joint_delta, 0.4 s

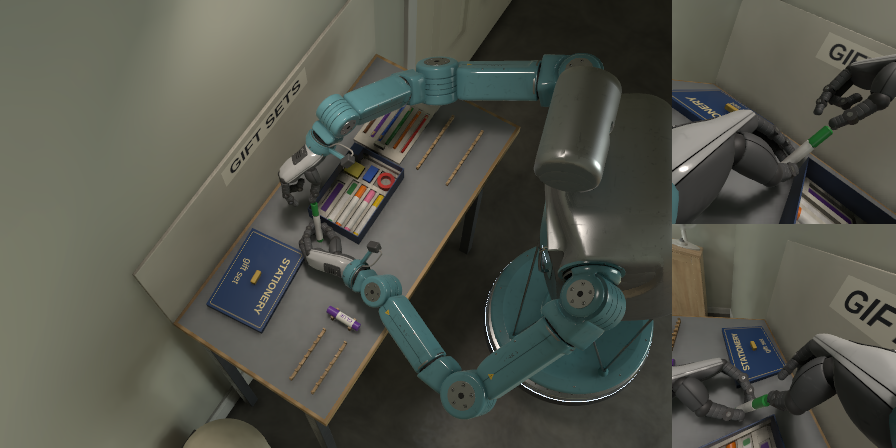R joints 91 11 -50 67 57 -74 35, 692 -9 131, -9 33 -94, 97 26 0, 11, tips 15 29 124, 15 65 125, 7 43 72. L joints 68 35 -69 95 11 -23 129, 664 23 49, 25 -91 -32, -97 -25 -2, 10, tips 14 -34 124, 23 -59 125, 6 -59 125. Torso joints 164. Base. Camera 454 780 1799, 9 -40 -91, -100 -7 -7

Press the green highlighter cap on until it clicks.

R487495495497490514501499t500499500i500499500m500500501 L501500499498501501500490t502486496i499507498m500506497 B500500500
